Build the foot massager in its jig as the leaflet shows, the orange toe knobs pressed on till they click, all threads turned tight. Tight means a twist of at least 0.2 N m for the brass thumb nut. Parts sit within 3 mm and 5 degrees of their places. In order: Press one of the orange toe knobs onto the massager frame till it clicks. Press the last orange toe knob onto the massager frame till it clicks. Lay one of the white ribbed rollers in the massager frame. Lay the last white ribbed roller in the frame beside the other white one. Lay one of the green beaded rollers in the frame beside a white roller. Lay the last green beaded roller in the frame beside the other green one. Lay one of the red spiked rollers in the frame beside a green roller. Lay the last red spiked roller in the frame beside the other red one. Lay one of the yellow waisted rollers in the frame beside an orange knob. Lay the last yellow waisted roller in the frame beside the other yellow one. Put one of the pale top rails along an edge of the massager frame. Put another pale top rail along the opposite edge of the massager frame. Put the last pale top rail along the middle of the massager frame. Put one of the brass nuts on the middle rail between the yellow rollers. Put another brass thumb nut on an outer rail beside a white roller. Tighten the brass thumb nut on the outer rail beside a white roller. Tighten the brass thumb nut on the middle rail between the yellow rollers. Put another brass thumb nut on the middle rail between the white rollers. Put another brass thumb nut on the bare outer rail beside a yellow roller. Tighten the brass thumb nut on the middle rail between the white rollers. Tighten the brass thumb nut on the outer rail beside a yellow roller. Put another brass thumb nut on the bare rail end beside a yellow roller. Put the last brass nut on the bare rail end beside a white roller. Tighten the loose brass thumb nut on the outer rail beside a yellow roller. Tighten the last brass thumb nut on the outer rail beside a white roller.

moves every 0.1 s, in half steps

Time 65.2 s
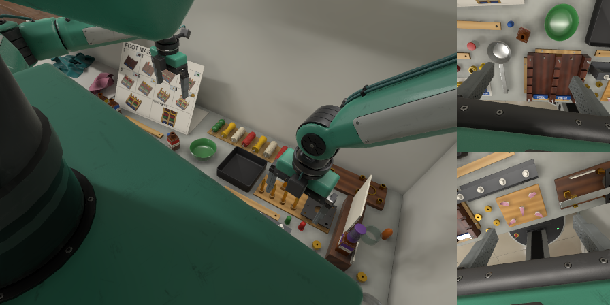C546 R543621324500600500578500437110e587499278 L459619428500600500578500438110e375572389

R501498497 L501498497
R500502496 L501500497
R500510496e501516502 L500508496e503514503
R500524496e501528502 L498522496e503526501
R499534498e503540501 L499534498e503540503
R499542498e502546504 L501542497e505544502
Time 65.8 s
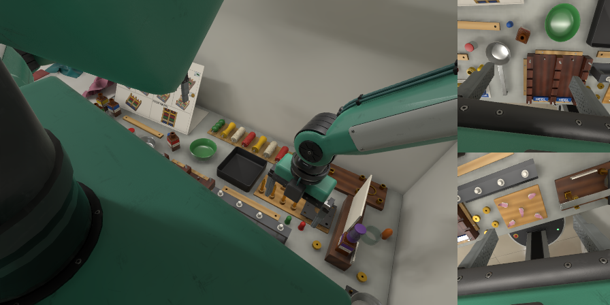C546 R543626324500600500578500437110e587504279 L459624428500600500578500438110e375576389

R501552497e501552508 L501550497e503548503
R501552497e501552508 L501550497e503548501
R501544497e502546504 L501542497e503544501
R498538496e502544499 L500536496e503542503
R500540496e503546501 L498538496e503546501
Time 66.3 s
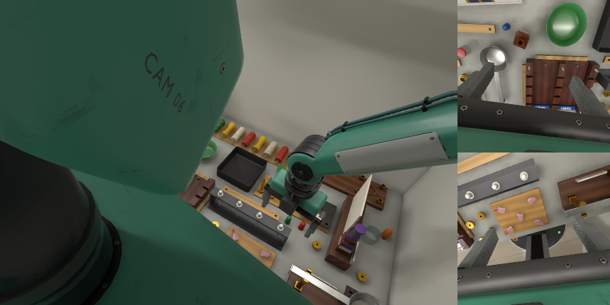C546 R543639324500600500578500437110e587516280 L459637428500600500578500438110e375588389

R500540496e503544501 L498538496e503546501
R501540497e501544502 L501540497e503544503
R499542498e501546502 L501540497e503544503
R499542498e503548501 L501542497e503546503
R501540497e503546501 L499540498e503546501
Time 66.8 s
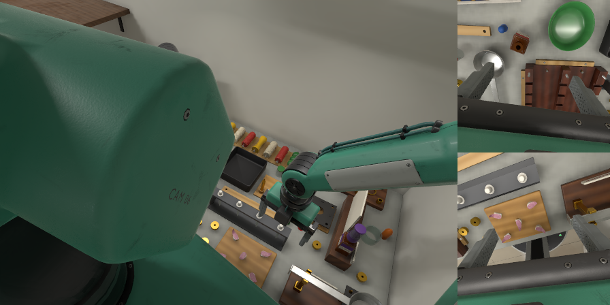C546 R543650324500600500578500437110e587527280 L459648428500600500578500438110e375599389

R501538497e503544501 L500538496e503544501
R500538496e503542501 L500536496e503542503
R498540496e501544502 L501536497e503542503
R501540497e501546502 L499538498e503544503
R501538497e502544499 L499538498e503544501
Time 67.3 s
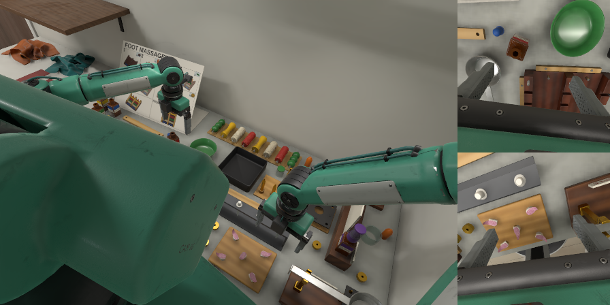C546 R543661324500600500578500437110e587538280 L459659428500600500578500438110e375610389

R501536497e502544499 L499536498e503544503
R499528498e502538495 L501526497e503540503
R499518498e502528495 L501516497e504528500
hold
hold
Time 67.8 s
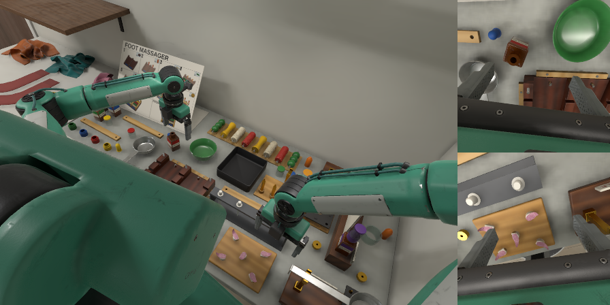C546 R543667324500600500578500437110e587545278 L459665428500600500578500438110e375618389

R500500496 L500498496
hold
hold
B500501501
B501508505
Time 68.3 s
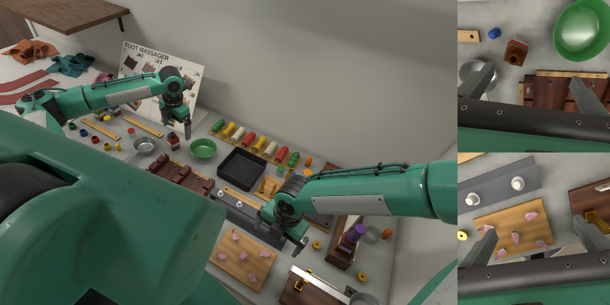C546 R543668324500600500578500437110e587545278 L459665428500600500578500438110e375618389

B502520512
B503533519
B504544525
B505552530
B505559535
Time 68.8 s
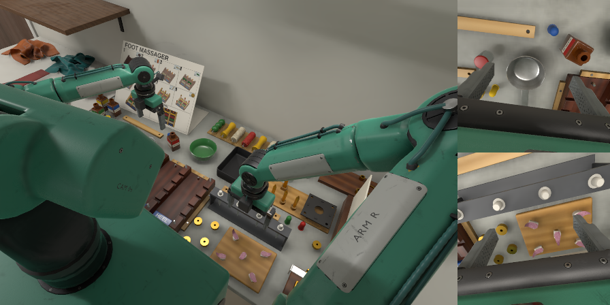C546 R521668345500600500583500444110e572545300 L428665441499600500583500445110e352618394

B505564538
B505565539
B505563538
B505561537
B504553531
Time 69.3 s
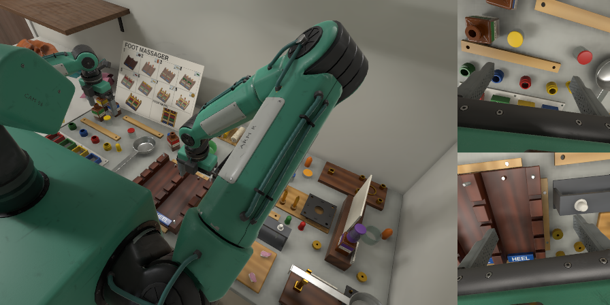C546 R482668374501600500590499456110e539545337 L376666457500600500590500457110e308618399

B504546527
B503535521
B502523514
hold
hold
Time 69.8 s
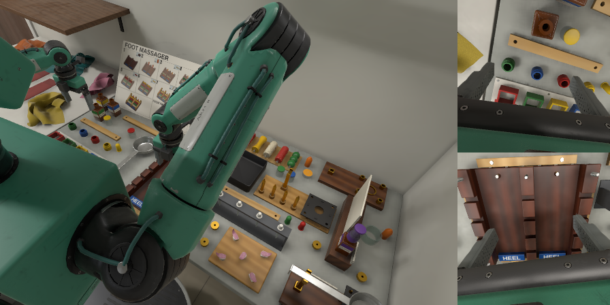C546 R466668384501600500592499461110e522545352 L356665460500600500592500462110e287618400

hold
hold
hold
hold
hold
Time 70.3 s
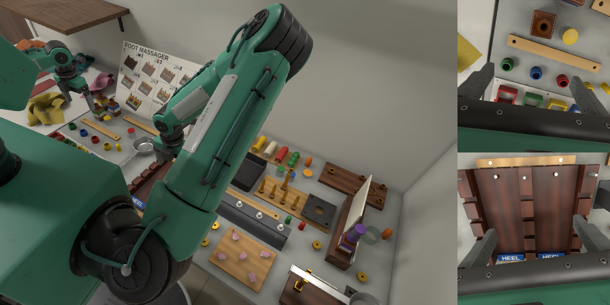C546 R466668384501600500592500461110e522545352 L356665460500600500592500462110e287618400

hold
hold
hold
hold
E493497
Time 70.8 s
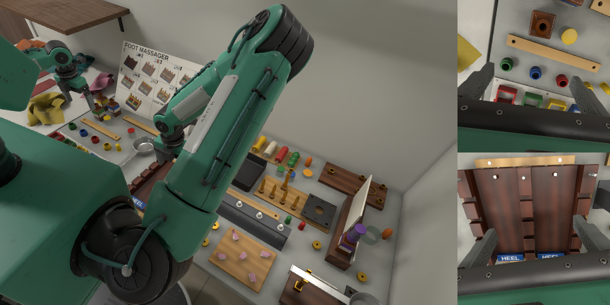C546 R466668383500600500592500461110e522545352 L357665460500600500592500462110e287618400

E471489
E439476
E410465
E397460
E407464
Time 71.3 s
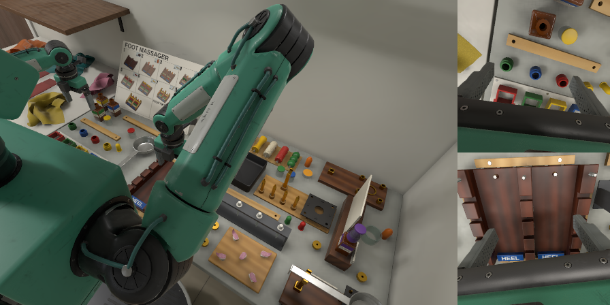C546 R466668383500600500592500461110e522545352 L357665460500600500592500462110e287618400

E435475
hold
hold
hold
hold
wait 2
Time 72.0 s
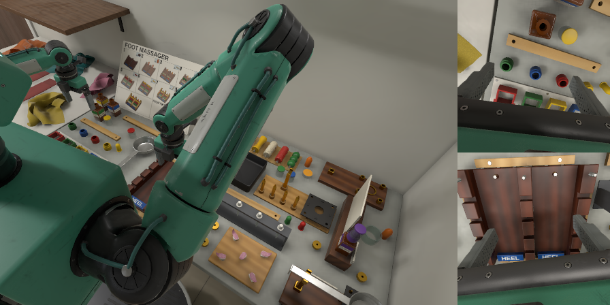C546 R466668383500600500592500461110e522545352 L357665460500600500592500462110e287618400

R500482497e519508492
R500460497e538510480
R503426497
R506402495500502500500
R521400494500508500500
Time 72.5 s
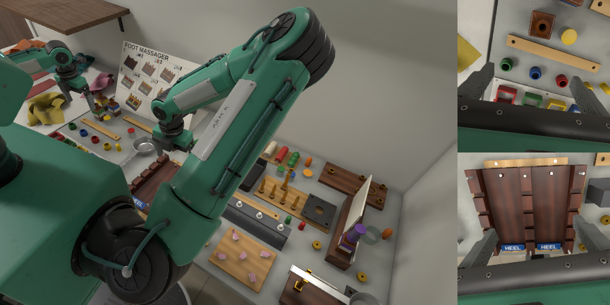C546 R467654383500600500592500460110e529543344 L357665460500600500592500462110e287618400

R544418490497516500492
R584444486496530498500e571506425
R619466481496542498494e601544418
R635484476495548497500e614576415
R638494476496548495494e606592415
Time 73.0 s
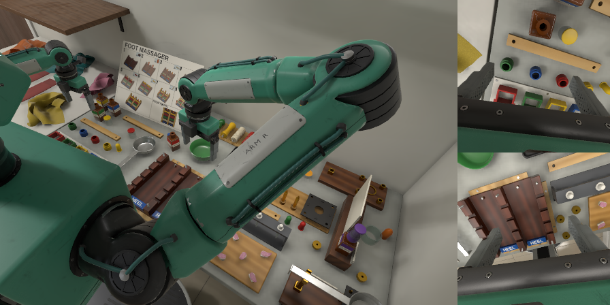C546 R486640380501600498579498439097e551548322 L357665460500600500592500462110e287618400

R636500477497548493500e586586415
R635500479497550493495e567574415
R636500477497550493500e556574416
R638500476497550493494e542566422
R639500478497550493500e532558428
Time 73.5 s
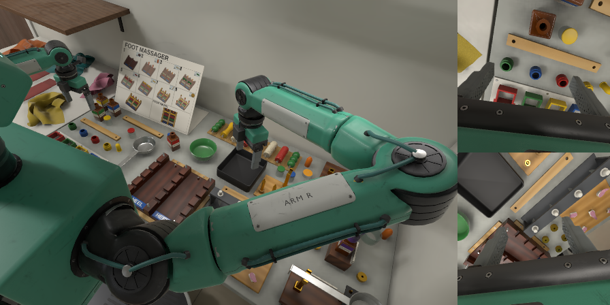C546 R525640374504600493541492409080e569569298 L357665460500600500592500462110e287618400

R636500478497550493494e524554437
R639500478497550490500
R636500477497548490495
R636498477497548490500
R636498477498550488494e503512475
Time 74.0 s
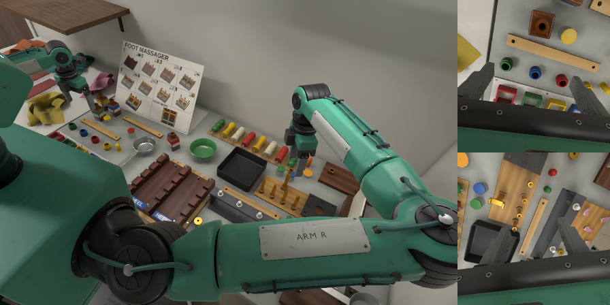C546 R561640368505599488497488401069e573580283 L357665460500600500592500462110e287618400

R639500478498550488500e502508483
R636498475498548488494
R634498472500548487500
R633498467500550487495
R633500462499550486500
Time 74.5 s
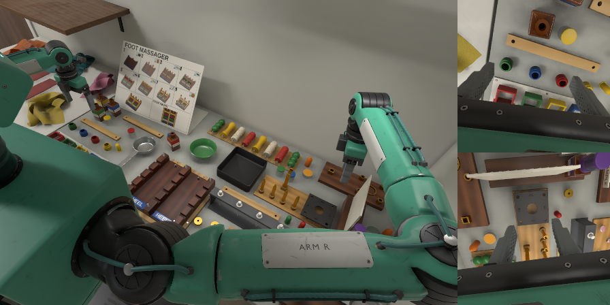C546 R596640361507598483453489413052e573583279 L357665460500600500592500462110e287618400

R631498458499548486494
R629498453500548484500
R625500448500548484495
R618508446500546484500
R609522450499542486500
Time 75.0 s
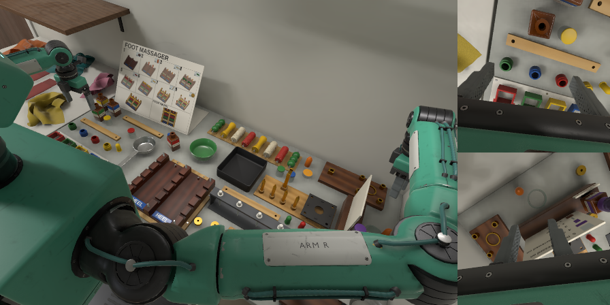C546 R629641348510597479419495441041e574586281 L357665460500600500592500462110e287618400

R581546463498530488500
R552570479501518492500
R524588491501508494500
R506596498
R498600501
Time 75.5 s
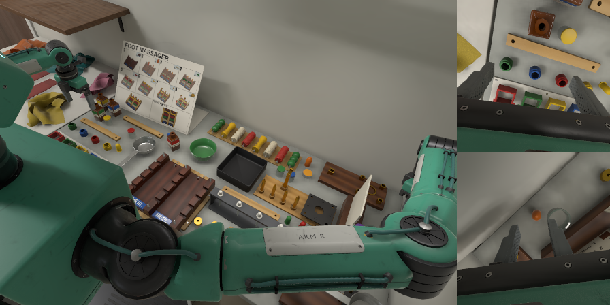C546 R642660342511597477411499455041e575593286 L357665460500600500592500462110e287618400

R497596500
R497574500
R499548498
R499522498
hold
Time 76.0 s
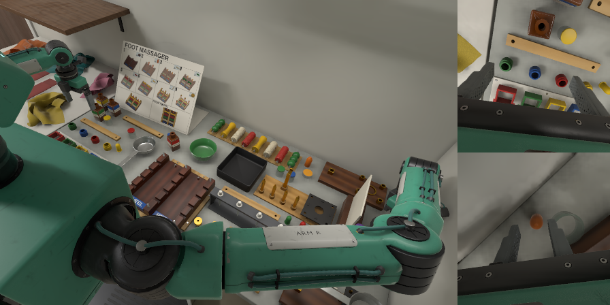C546 R642678342511597477411500455041e575599288 L357665460500600500592500462110e287618400

hold
hold
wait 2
R496496498
R496494498
hold
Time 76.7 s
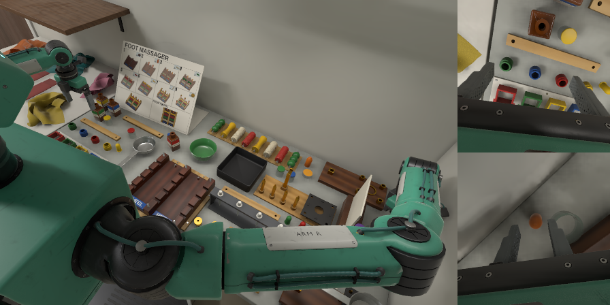C546 R642678342512597477411500455041e575599288 L357665460500600500592500462110e287618400

hold
hold
R499498498503488503497
R499498498505474506500
R499498496508456509500
R497498497510442512500
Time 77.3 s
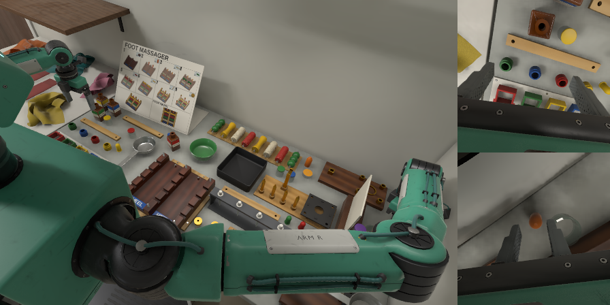C546 R642678342511598482420498440038e575599285 L357665460500600500592500462110e287618400

R497500497512434511500
R499500498513434510497
R499498498509448508500
R499496498505464503500
R499498498504480502500
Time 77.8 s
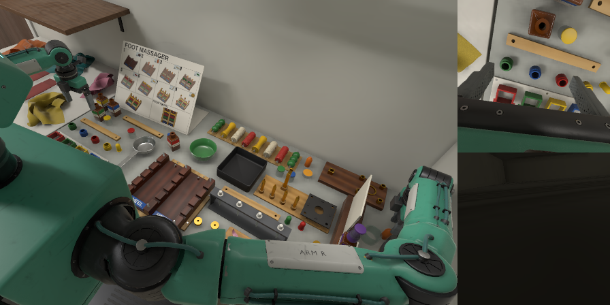C546 R641678342509599495460500408035e575601278 L357665460500600500592500462110e287618400

hold
hold
R502510496
R502524496
R501544494
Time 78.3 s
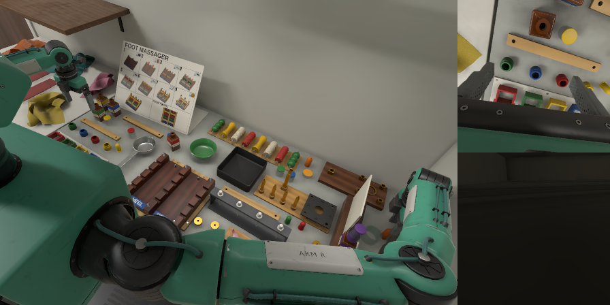C546 R641679342510599497463501407035e575602277 L357665460500600500592500462110e287618400

R501554494
R502548493
R502536493
R501522494
R502512496501500504465
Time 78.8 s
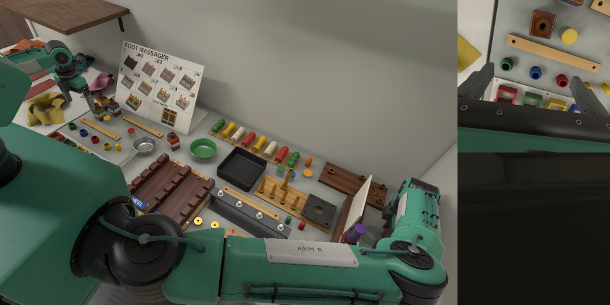C546 R641690342510599496463500407035e575605280 L357665460500600500592500462110e287618400

hold
R502504496
hold
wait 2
R502486496e501492504
R502464496e502484496
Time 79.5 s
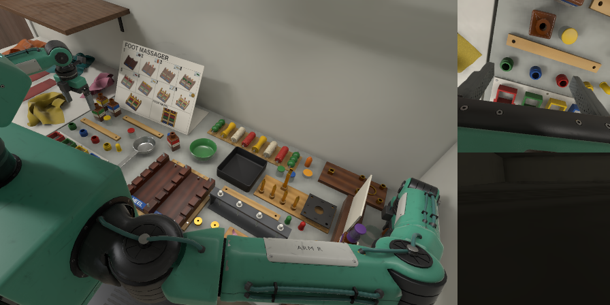C546 R641690342510599496463499407022e575604280 L357665460500600500592500462110e287618400

R503422495e499478486
R502388493e496470480
R502362493
R502356493
R502356496
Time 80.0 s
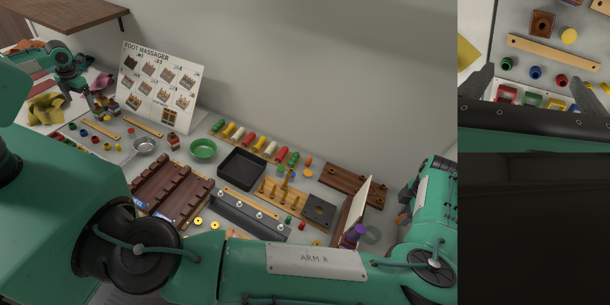C546 R641663342509599496463500407022e575597275 L357665460500600500592500462110e287618400

R496362498
R466384509501498502500
R431416523501496502500e497478487
R398452536500494500500
R379478544500492500500
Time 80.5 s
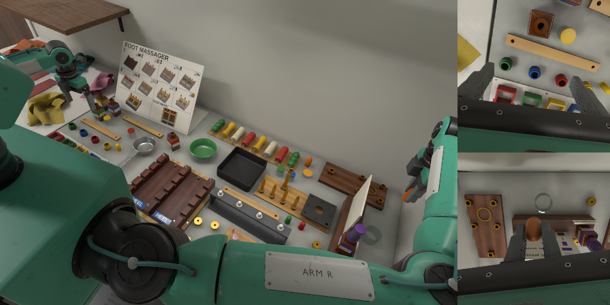C546 R629638346509600497465500406022e574593270 L357665460499600500592500462110e287618400

R371496548498492501500
R367502546498492501500
R369508544500492500500
R369514542501492502500e502494512
R368520540501492502500e502490519
